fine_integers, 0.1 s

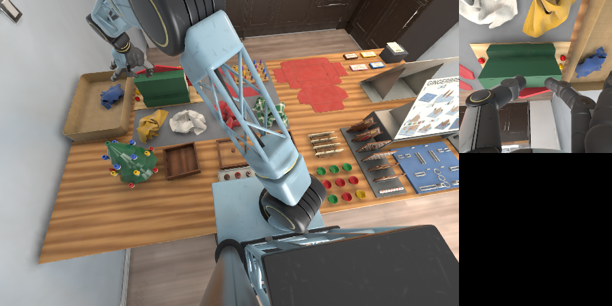R 759 512 1086, 32 7 -94, 3 100 9, 32, tips 0 -29 176, 30 122 159, 0 26 178, -30 125 157. Base. Camera 1 194 1655, 43 -7 -90, -15 -99 0
75893,51194,108559,688,28125,1161,3182,0,-2878,17575,3034,12238,15911,0,2635,17819,-3034,12478,15690,0,0,0

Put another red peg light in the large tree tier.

79209,45746,108283,-1469,28331,1428,3153,0,-2830,17566,3034,12496,15672,0,2711,17812,-3034,12557,15668,5,0,0
